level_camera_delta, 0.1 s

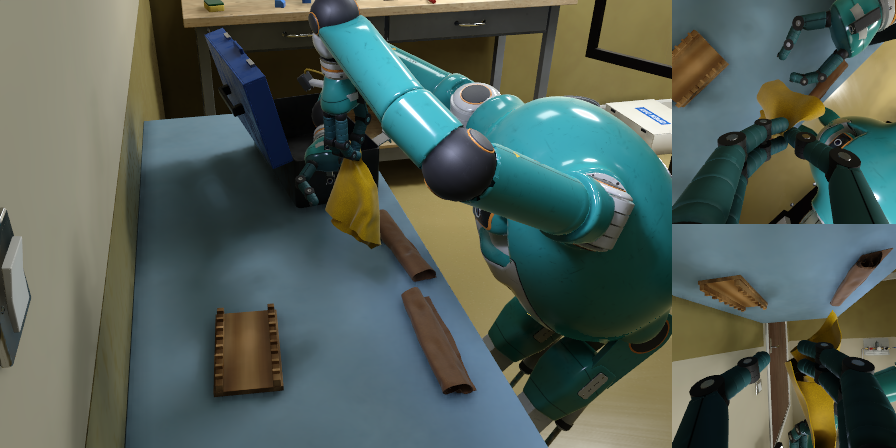R -20 617 1138, -1 34 -94, 100 1 -1, 30, tips 0 -24 145, 12 23 147, -12 23 147. L 24 482 1058, 12 98 17, 57 -20 80, 0, tips 0 9 144, 12 -3 146, -12 -3 145. Base. Camera 788, 0 51 86, 100 0 0

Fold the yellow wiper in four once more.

R500500499500500500501t500500500i500500500m500500500 Lt500482490i500515492m500513493
